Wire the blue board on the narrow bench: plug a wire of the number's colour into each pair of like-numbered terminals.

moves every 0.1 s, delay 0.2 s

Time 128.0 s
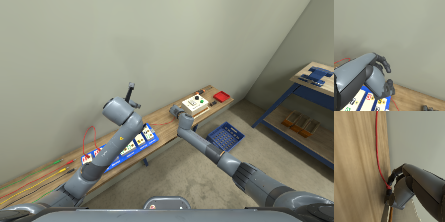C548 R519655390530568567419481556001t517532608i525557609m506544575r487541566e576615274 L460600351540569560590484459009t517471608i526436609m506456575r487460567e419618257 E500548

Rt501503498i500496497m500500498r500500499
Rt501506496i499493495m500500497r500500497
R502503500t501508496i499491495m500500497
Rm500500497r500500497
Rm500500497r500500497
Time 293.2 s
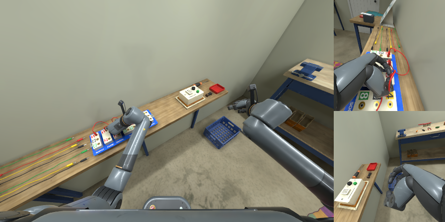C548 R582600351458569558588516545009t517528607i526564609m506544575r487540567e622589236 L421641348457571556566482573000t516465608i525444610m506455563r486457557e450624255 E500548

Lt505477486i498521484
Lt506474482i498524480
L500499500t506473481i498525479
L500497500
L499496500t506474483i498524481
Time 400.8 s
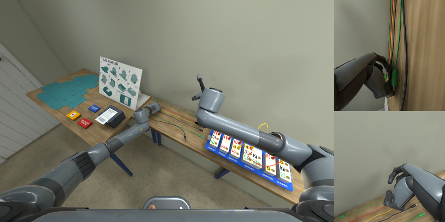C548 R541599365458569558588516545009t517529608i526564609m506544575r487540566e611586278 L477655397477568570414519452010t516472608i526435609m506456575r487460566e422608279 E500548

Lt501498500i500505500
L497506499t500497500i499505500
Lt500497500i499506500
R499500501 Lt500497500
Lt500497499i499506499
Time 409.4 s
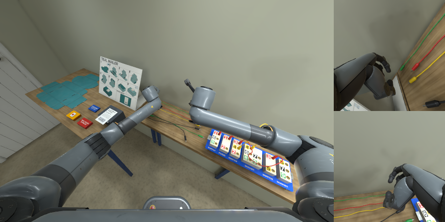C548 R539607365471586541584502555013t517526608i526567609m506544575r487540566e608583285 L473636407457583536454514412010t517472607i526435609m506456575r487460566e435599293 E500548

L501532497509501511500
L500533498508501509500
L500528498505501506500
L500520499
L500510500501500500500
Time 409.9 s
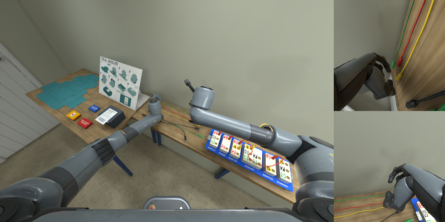C548 R539607365471586541584502555013t517526608i526567609m506544575r487540566e608583285 L473650407445569547451518415010t517472607i526435609m506456575r487460566e439603290 E500548

hold
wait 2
L499501500
L499502500
L500503499
L500504499
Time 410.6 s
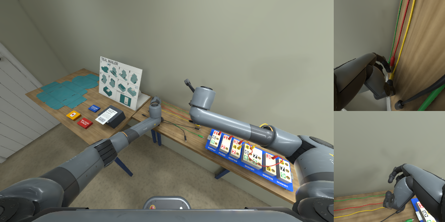C548 R539607365471586541584502555013t517526608i526567609m506544575r487540566e608583285 L473654407445568548450519415010t517472607i526435609m506456575r487460566e441604290 E500548

L500504500
L500504500
L500505500t501496500i500504500
hold
L499504500i500504500
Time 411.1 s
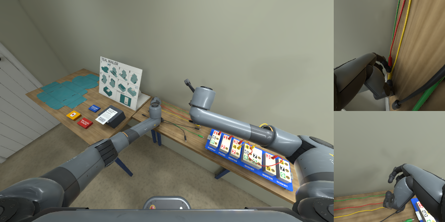C548 R539607365471586542584502555013t517526608i526567609m506544575r487540566e608583285 L473655407445568548450519415010t517472607i526435608m506456575r487460566e442604291 E500548

Li499505500
L499505499t500499500
Lt500499500i500505500
L498505499t500498500i500505500
Lt500497500
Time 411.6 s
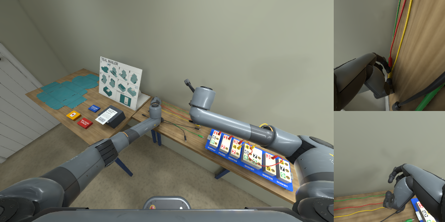C548 R539607365471586541584502555013t517526608i526567609m506544575r487540566e608583285 L473655407445568548450520415004t518468607i525438609m506456575r487460566e442604291 E500548

Lt500497500i500505500
Lt500497500i500505500
Lt500497500
L497505498t500500499i500502499
Lt501497498i500504497m500500498r500500498
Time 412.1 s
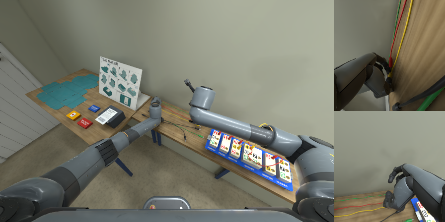C548 R539607365471586541584502555013t517526608i526567609m506544575r487540566e607583285 L473655407445568548450520416000t517465607i525442609m506456575r487460566e442604291 E500548

L497505499t501494496i499508495m500500497r500500497
Lt501493496m500500497r500500497
Lt501493497m500500497r500500497
Lm500500497r500500497
Lm500500497r500500497
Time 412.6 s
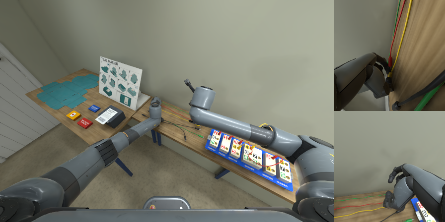C548 R539607365471586541584502555013t517526608i526567609m506544575r487540566e608583285 L473655407445568548450520415000t517464607i525443608m506456572r487460564e442604290 E500548

Lm500500497r500500497
Rt500501500 L498499499t503486493i499514493m500500497r500499498
Rt501505498i500495498m500500499r500500499 L498492499t504478487i498521486m500500497
Rt500502500i500498500m500500499r500500501 L498484499501496496500t505476485i498522484m500500497r500499499
Rt500504499i500497499r500501500 L498478497502491489500t505478487i498520486m500500497r500499498
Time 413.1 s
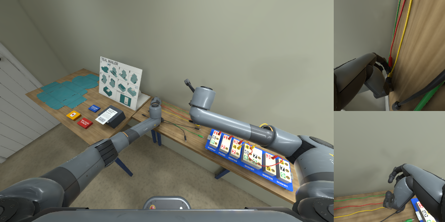C548 R539607365471586541584502555013t517526608i526567609m506544575r487540566e607583285 L473655407445568548450519415000t517464607i525443608m506456567r487460559e441604290 E500548

Rt501509497i500492497m500500497r500501498 L498480495504488484500t505482490i499517489m500500497r500499497
Rt500499500i500499500m500500501r500501500 L498486494504486482500t504487493i499514492
Rt500503499i499496499m500500499r500500499 L497492493504485481500t505486492i499515490m500499499r500499499
Rt499495502i500505502m500500502r500499502 L497493493504484480500t504488493i499512492
Ri500504502 L497493494505484480500
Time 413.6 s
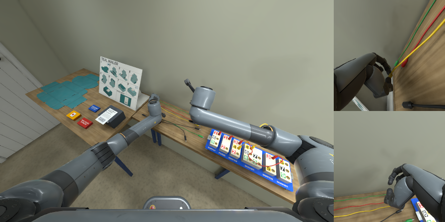C548 R539607365471586541584502555002t518534605i525560606m506544573r487541565e608583285 L472646405453577543470532410000t516464607i525443609m506456563r487458556e439606287 E500548

L497493494505484481500e501505494
Rt500498501 L496493493504484481500e496502497
L495493493504485480500e496503495
R499501500499500499500 L496494493504485480500e501505493
R498503501498499497500 L496494493504484480500e499504495
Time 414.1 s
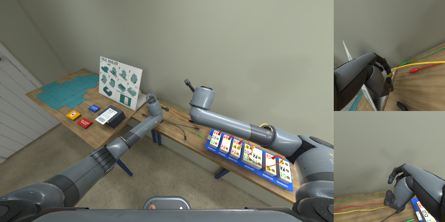C548 R539607365471586541584502555009t517529607i526564609m506544575r487540567e608583285 L471643401472588539511543411000t516464607i525443609m506455563r486457556e439609284 E500548

R497505502496497495500 L497494492504484480500e497503496
R496508503495497493500 L497494493504485481500
R495509503493496490500 L496494493504485481500e502504494
R494512503491495488500 L496494492504484480500e498503495
R493513504491495488500 L496494492504484480500e499504495
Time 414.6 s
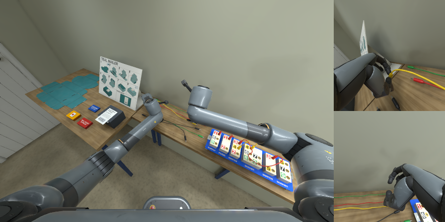C548 R538609365476590536582499557009t517528608i526564609m506544575r487540567e605583287 L470639397494591542551538423000t516464607i525443609m506455563r486457556e439612280 E500548

R492514505491495487500 L497494492504485481500e498503495
R493514504490495487500 L497495492504485480500e498503495
R493513504490494487500 L496494493505484480500e500504494
R492514504491494487500 L497494492504484480500e498503495
R493514504491495487500 L497492491504485480500e499503494
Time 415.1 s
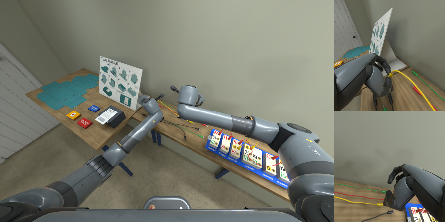C548 R535617367496598519575491566009t517528608i526564609m506544575r487540567e597581296 L469636393515585550581519445000t516464607i525443609m506455563r486457556e438614277 E500548

R492515504490495488500 L496484492504489481500
R492515504490495488500 L496471492503495482500
R492515504491494487500 L496461493501502487500
R492515504491494487500 L497454495500510493500e489497502
R493515504491495487500 L499463493500516498500e488499500
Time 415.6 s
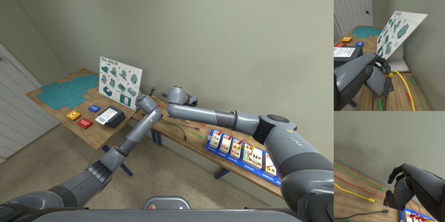C548 R532625368518598502565486575009t517528608i526564609m506544575r487540567e586579303 L467628389531572561593490465000t516464607i525443609m506455563r486457556e438616273 E500548

R493515504491495488500 L502482488500519500500e489503491
R493513504491495489500 L505505483500518500500t505486492i499513491m500500501
R494511503492495490500 L508522481500516500500t504488493i499512492
R495509502494496492500 L508529482500513500500
R496508501496497494500 L506524486500509500500
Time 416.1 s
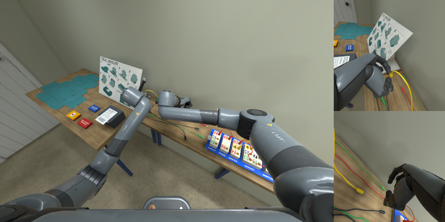C548 R529632370542590489553486583009t517528608i526564609m506544575r487540567e573578308 L468615383551570550580484442000t516464608i525443609m506455563r486457556e433617269 E500548

R498505501498498496500 L505515492500505500500
L502506497500502500500
R500500500
hold
hold
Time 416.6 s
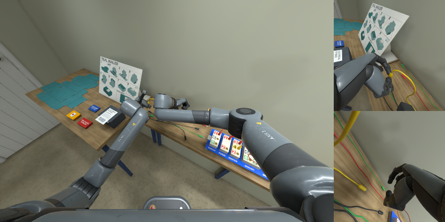C548 R528636371551584485548486587009t517528608i526564609m506544575r487540567e567579309 L472625377557570542570484431000t517464608i525444609m506455564r486457556e429620261 E500548

hold
hold
hold
hold
hold
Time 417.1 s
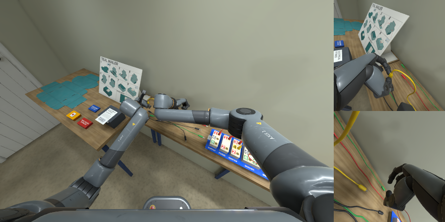C548 R528636371551585486548486587009t517528608i526564609m506544575r487540567e567579309 L472625377557570542570484431000t517464608i525444609m506455564r486457556e429620261 E500548

hold
hold
hold
hold
hold
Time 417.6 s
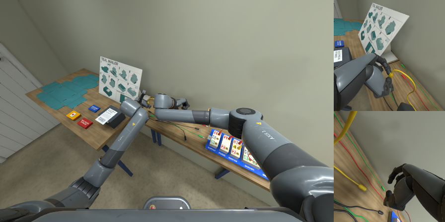C548 R528636371551585486548486587009t517528608i526564609m506544575r487540567e567579309 L472625377557570542570484431000t517464608i525444609m506455564r486457556e429620261 E500548

hold
hold
R499503500499500498500t500499500 L500500500500503500500
R497507501498499496500 L500500500500507500500
R494512502498499493500 L499500501500512500500
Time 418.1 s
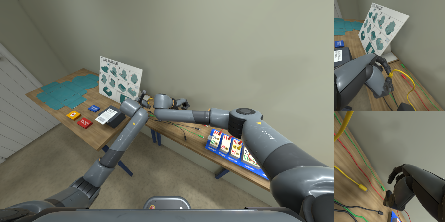C548 R528636371551585486548486587009t517528608i526564609m506544575r487540567e567579309 L472625377557570542570484431000t517464608i525444609m506455564r486457556e429620261 E500548

R493516502498499491500 L499499502500516500500
R492522502497498489500 L498499502500520500500t505486492i499513491e474488508
R491527503496498488500 L498499502500522499500t505483491i499516490
R493528502497498490500 L499499502500521499500t506481489i499518488
R495524501499498494500 L499499502500519500500t506478487i499520486
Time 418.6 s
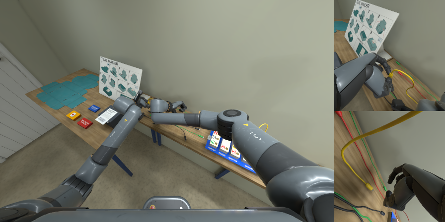C548 R525643371563576483544483588010t517528608i526564609m506544575r487540567e556581309 L472625377566570527552484416000t517464608i525443609m506455564r486457556e421616263 E500548

R499518500500499497500 L500499501500514500500t506479487
R500513500 L501499501500509500500t506478486i499520485
R500507500 L501499500500505500500i499519485m500500499
Lt505483490i499516489r500499499
Lt504487493i499512492m500499499
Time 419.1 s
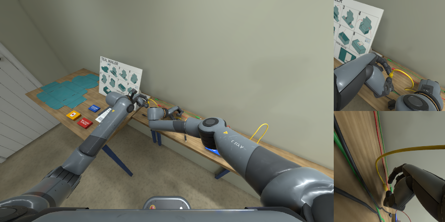C548 R523654372571568482540481589010t517528608i526564609m506544575r487540567e542587304 L472625377571570506524484404000t517464608i525444609m506455564r486457556e413610267 E500548

hold
Lr500500501
hold
R500501500
R500502500
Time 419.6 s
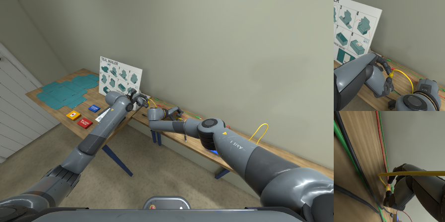C548 R523654372571568483540481590010t517528608i526564609m506544575r487540567e542587303 L472625377571570505523484404000t517464608i525444609m506454562r486456555e413610268 E500548

R500503499
R500503500 L500500500
R500503500
R500502500t500503500i500497500
R500502499t500505500i499495500
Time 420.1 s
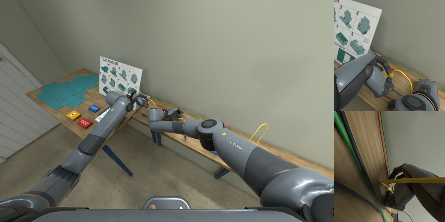C548 R523656372571568483540481590010t517528608i526564609m506544575r487540567e541588303 L472625377571570505523484404000t517464608i525444609m506454562r486456556e413610268 E500548

hold
R501502500i499495500
R500503499499500500500i499495500
R500503499t500502500i499495500
Rt500503500i499495500
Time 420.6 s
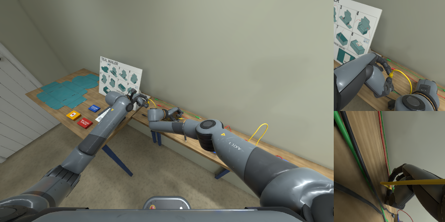C548 R523656372571568483540481589003t517532608i525560609m506544575r487540567e540588303 L472625377571570505523484404000t517464608i525444609m506454562r486456556e413610268 E500548

Rt500504500i499495500
Rt501500499i500499499r500500499
R500503498t501503497i500496497m500500498r500500498
Rt501507496i499493495m500500497r500500497
Ri499492496m500500497r500500497
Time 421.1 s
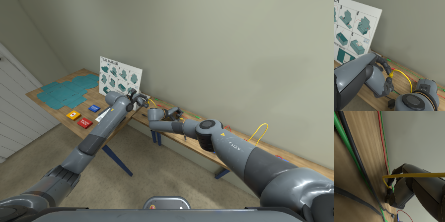C548 R523656373571568483540481589000t517534608i525557609m506544575r487540567e540588303 L472625377571570505523484404000t517464608i525444609m506454562r486456556e413610268 E500548

Rm500500497r500500497
Rt501507497m500500497r500500497
Ri499491496m500500497r500500497
Rm500500497r500500497
hold
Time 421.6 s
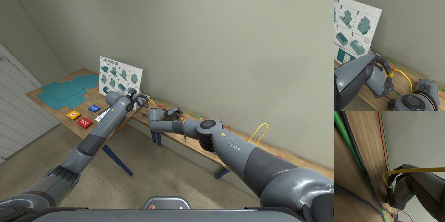C548 R524656372571568482540481589000t517535606i525557608m506544570r487540562e540588303 L472625377571570505523484404000t517464608i525444609m506454562r486456556e413610268 E500548

R500500500500500500500t501506498i499493497m500500498
R500500499t501502499i500498499m500500501r500500501
R500499499t500499500i500501500
R502499498t500498500i500502500
R504498498t500497500i500503500
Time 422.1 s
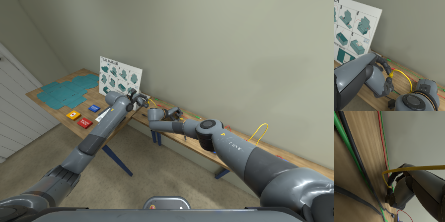C548 R523656372571568483541481589000t517535607i525556609m506544567r487540560e541588303 L472625377571570505523484404000t517464608i525444609m506454562r486456556e413610268 E500548

R505498499t500495500i500505500m500500502r500500502
R504498499i500505500m500500504r500500504
Rt500498501m500500505r500500504
R501499500r500500503
Rm500500502r500500502
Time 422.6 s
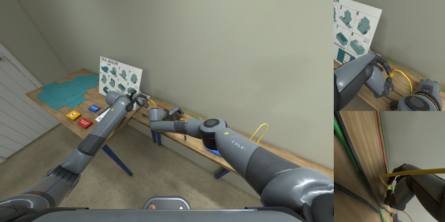C548 R525655371571568483540481589006t517530607i525562609m506544570r487540563e544588304 L472625377571570505523484404000t517464608i525444609m506454562r486456556e413610268 E500548

Rm500500501r500500502
Rm500500501
hold
R500501500
R500503500
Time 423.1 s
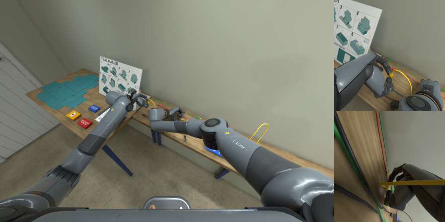C548 R525655372571568482540481589007t517530608i525563609m506544574r487540567e544587304 L472625377571570505523484404000t517464608i525444609m506454562r486456556e413610268 E500548

R500504499
R501503499
R501503500
R500503500t501502500i500497500
R500504500t501504500i500496500
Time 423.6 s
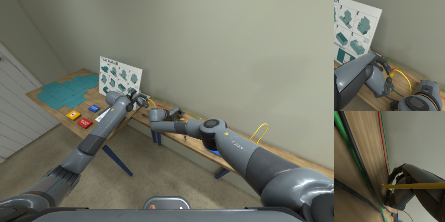C548 R525656371571568482540481589007t517530608i525563609m506544575r487540567e544588303 L472625377571570505523484404000t517464608i525444609m506454562r486456556e413610268 E500548

Rt501504500i500495500
hold
Rt500502500i499495500
R499503498t500502500
Rt500503500i500495500
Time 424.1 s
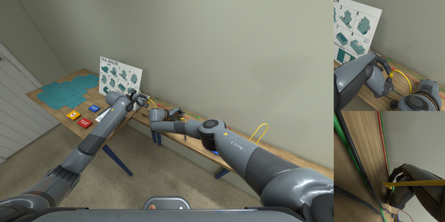C548 R525656372571568483541480589002t517534608i525560609m506544575r487540567e543588303 L472625377571570505523484404000t517464608i525444609m506454562r486456556e413610268 E500548

Rt500504500i499495500
R500504498t500499500i500499500
Rt501502498i500497498m500500499r500500499
R500504498t501505496i499493496m500500497r500500497
R500503498t501508496i499491496
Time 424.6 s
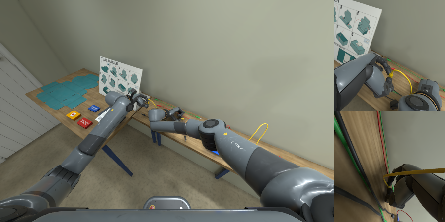C548 R525656372571568483541480589000t517536608i525558609m506544575r487540567e543588303 L472625377571570505523484404000t517464608i525444609m506454562r486456556e413610268 E500548

Rm500500497r500500497
Rm500500497r500500497
Rm500500497r500500497
Ri499491495m500500497r500500497
Rm500500497r500500497
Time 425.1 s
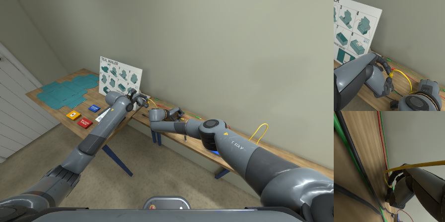C548 R525656372571568483541480589000t517536607i525558609m506544571r487540563e543588303 L472625377571570505523484404000t517464608i525444609m506454562r486456556e413610268 E500548

R500500500500500500500t501506498i499493497
R500500499499500500500t501502499i500497499m500500501r500500501
R500499499t500499500i500501500m500500502r500500502
R502499498i500502500
R504498498t500498500i500503500
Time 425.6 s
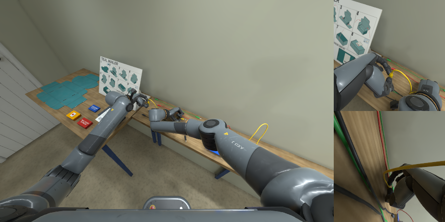C548 R525656372571568483541481589000t517536607i525557609m506544567r487540559e543588303 L472625377571570505523484404000t517464608i525444609m506454562r486456556e413610268 E500548

R505498498t500495500i500505500m500500502r500500502
R504498499t500495500m500500504r500500504
R503498500t500496501m500500504r500500504
R501499500m500500504r500500503
Rr500500502
